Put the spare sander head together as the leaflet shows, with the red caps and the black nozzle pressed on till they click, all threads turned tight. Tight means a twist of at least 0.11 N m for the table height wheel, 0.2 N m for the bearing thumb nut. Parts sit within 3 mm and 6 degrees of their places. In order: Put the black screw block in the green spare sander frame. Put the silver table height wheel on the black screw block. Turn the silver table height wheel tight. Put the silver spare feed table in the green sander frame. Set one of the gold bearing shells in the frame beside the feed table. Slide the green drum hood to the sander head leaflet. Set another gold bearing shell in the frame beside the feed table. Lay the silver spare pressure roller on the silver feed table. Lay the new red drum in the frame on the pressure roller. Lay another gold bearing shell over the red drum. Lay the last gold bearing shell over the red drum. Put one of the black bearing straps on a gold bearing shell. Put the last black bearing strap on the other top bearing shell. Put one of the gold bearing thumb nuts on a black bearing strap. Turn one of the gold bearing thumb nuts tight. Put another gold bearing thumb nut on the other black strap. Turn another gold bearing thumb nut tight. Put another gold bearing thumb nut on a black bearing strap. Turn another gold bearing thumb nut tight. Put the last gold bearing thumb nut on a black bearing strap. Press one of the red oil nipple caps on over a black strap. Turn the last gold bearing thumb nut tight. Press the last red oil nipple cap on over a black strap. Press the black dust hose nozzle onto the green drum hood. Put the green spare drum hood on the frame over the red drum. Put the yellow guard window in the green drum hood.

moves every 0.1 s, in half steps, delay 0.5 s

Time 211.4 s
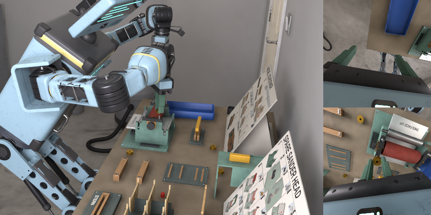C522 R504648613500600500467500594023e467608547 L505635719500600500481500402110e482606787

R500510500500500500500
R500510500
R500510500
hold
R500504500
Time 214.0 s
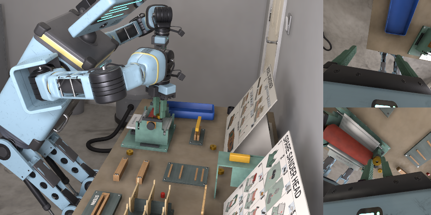C522 R505653613500600501539501408023e465600547 L505635719500600500481500402110e482606787

R500504500502616500500
R500504500500616502500e494478504
R500504500500616502500
R500504500500616500500
R500504498500608500500e494480506
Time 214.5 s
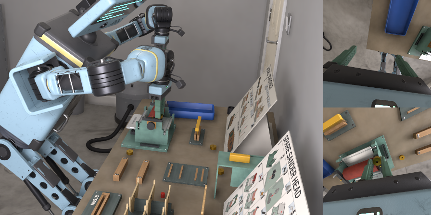C522 R505653613501600501445501416023e463595547 L505635719500600500481500402110e482606787

R500504498500568500500
R500504498500524500500
hold
hold
R500500500500500500500
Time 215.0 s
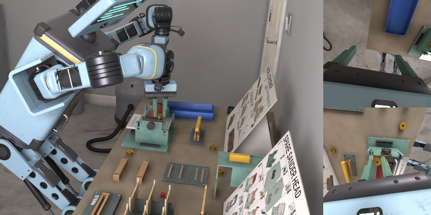C522 R505653613501600501400501508022e462590549 L505635719500600500481500402110e482606787

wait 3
R500500500500500500515
R500500500500500500510
hold
hold
R500500500500480500500
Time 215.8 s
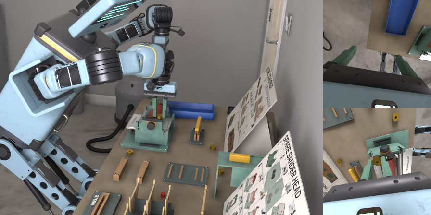C522 R505653613501600501402501519022e462589549 L505635719500600500481500402110e482606787

R500502498500436500500
R500504498500398500500e506522494
R500502500500384500500
R500500500500382500500
R500500500500382500500e506518498
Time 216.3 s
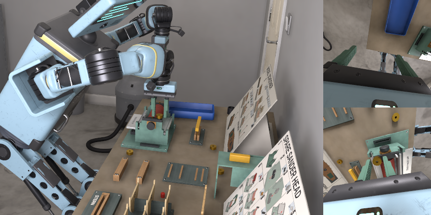C522 R505653613501600501401501513032e462589549 L505635719500600500481500402110e482606787

R500500500498382500500
R500500502498382500500
R500502500500382500500e504514498
R500502500500382500500
R498500500500382498500
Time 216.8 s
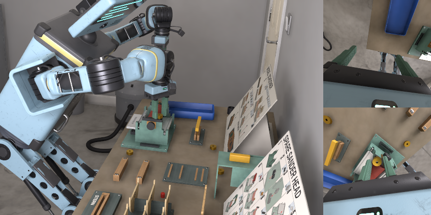C522 R505653613500600501439501421032e463595547 L505635719500600500481500402110e482606787

R498500500500382500500e504520496
R500500500500382500500
R502500500498382500500e506514502
R500500500498382498500
R500500500500382498500e502512498
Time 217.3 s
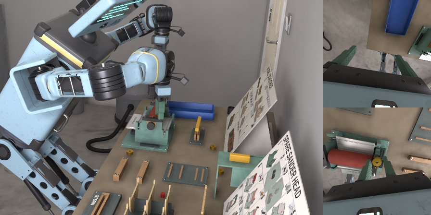C522 R504654613500600501544501410032e465600547 L505635719500600500481500402110e482606787

R500500500500382500500
R500500500498382500500
R500500500500380500500e504512502
R500500500500382500500
R500500500500382498500e502510500
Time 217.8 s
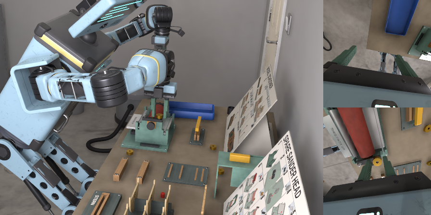C522 R505654613500600501600500500032e466605546 L505635719500600500481500402110e482606787

R500500500500382498500
R500500500500382500500
R500502500498382500500e504512502
R502500500498382498500
R500498500500382498500e502508502
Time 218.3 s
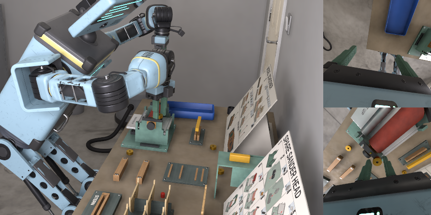C522 R505653613500600500544500590032e467608546 L505635719500600500481500402110e482606787

R500500500500400500484
R500500500500446500500
R500500500500484500500
hold
R500500500500520500500
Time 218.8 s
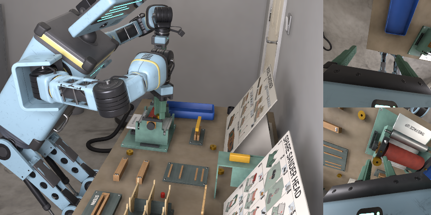C522 R505653613501600500432500573032e468612547 L505635719500600500481500402110e482606787

R500500500500566500500e500490502
R500500500500602500490
R500500500502616500500e500488500
R500502500502618502500
R500502500502618502500e496484500
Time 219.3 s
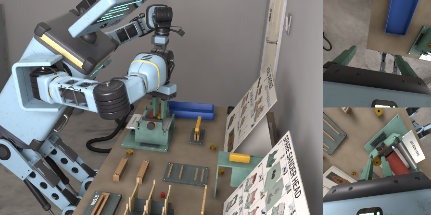C522 R505653613501600500430500572024e468613546 L505635719500600500481500402110e482606787

R500502500500618500500
R500502500500618500500
R500502500502620500500e496484500
R500502500502620500500
R500502500500618502500
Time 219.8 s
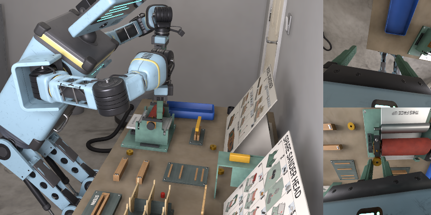C522 R505654613500600500520500598024e467609547 L505635719500600500481500402110e482606787

R500502500500618502500e496488498
R500502500500620500500
R500502500500618500500e494482498
R500502500502618500500
R498502500502620500500
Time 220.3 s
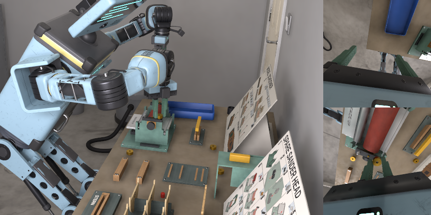C522 R505654613500600500597500525024e467606547 L505635719500600500481500402110e482606787

R498502500500618502500e496484502
R498502500500618502500
R498502500500618500500e494482500
R498502500502618500500
R498502500502618502500e494484500
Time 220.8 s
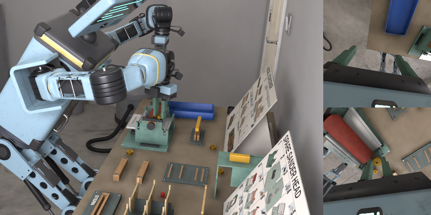C522 R505654613500600501564501423024e465602547 L505635719500600500481500402110e482606787

R498502500502620502500
R500502500500620502500e494478504
R500502500500618500500
R500502500500618500500
R500502500500618500500e494478504
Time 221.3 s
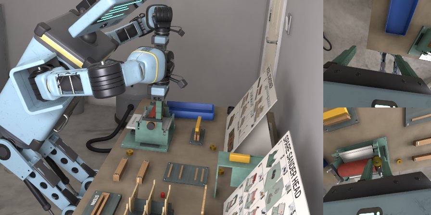C522 R505654613500600501450501414024e464597547 L505635719500600500481500402110e482606787

R500502500502600500500
R500502500500556500500
hold
hold
R500500500500500500500
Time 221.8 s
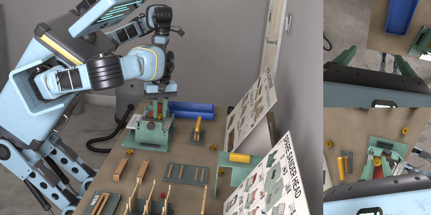C522 R505654613501600500400501496024e463591549 L505635719500600500481500402110e482606787

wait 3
R500500500500500500515
R500500500500500500509
hold
hold
R500500500500498500500
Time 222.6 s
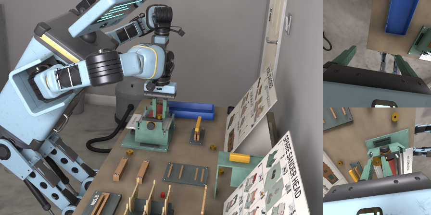C522 R505654613501600500402501521024e462590549 L505635719500600500481500402110e482606787

R500500500500466500500e505524492
R500500500500420500500
R500502500500392500500
R500502500500384500500
R500502500500380500500
R500500500500380500500e504516498
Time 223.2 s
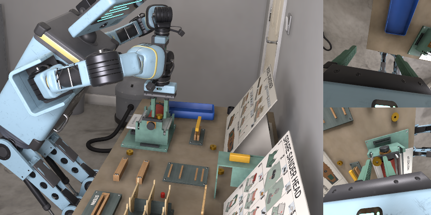C522 R505654613501600500402501518033e463592549 L505635719500600500481500402110e482606787

R500500500500382500500
R500500500500382498500
R500500500500382498500e504514500
R500500500498382500500
R500500500498384500500e502504500
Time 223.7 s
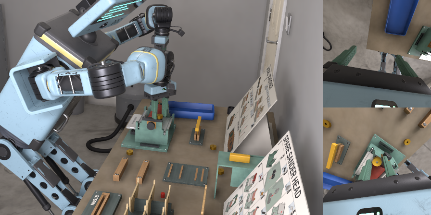C522 R505654613500600501434501425033e465599547 L505635719500600500481500402110e482606787

R500500502500388500500
R500500500500390500500e502506500
R500502500498386500500
R500500500498382498500
R500500500500382500500e502512498
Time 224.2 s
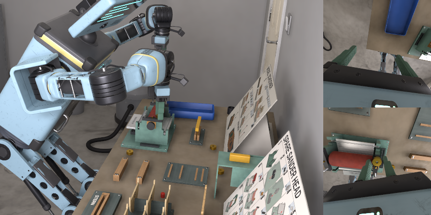C522 R505654613500600501548501412033e466603546 L505635719500600500481500402110e482606787

R500500500500382500500
R500500500500382500500
R500500500500382500500e502508500
R500500500500382498500
R500500500500382498500
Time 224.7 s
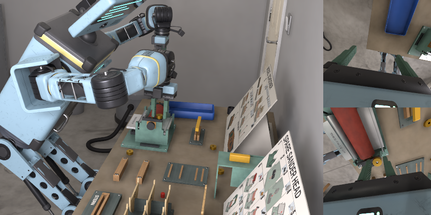C522 R505654613500600500600500490033e466606547 L505635719500600500481500402110e482606787

R500502500498380500500
R500500500498382500500e504508502
R500500500500382498500
R500498500500382498500
R500498500500382500500e502506502
